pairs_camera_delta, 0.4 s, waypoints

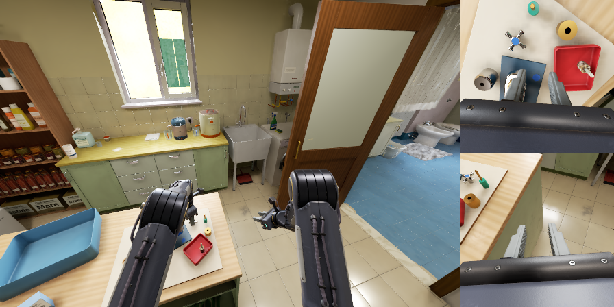R 144 325 796, -51 26 82, 75 -33 57, 34. L -207 343 789, 0 86 51, 68 37 -63, 35. Base. Camera 822, 0 -86 -51

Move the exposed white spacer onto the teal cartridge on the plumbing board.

R: position x=+0 y=+0 z=-1 rotation rx=-0.5 ry=+0.3 rz=-0.2 | L: position x=-64 y=-26 z=-18 rotation rx=+0.0 ry=-2.0 rz=-1.1 | base forward=+0 left=+0 turn_left=+0.0
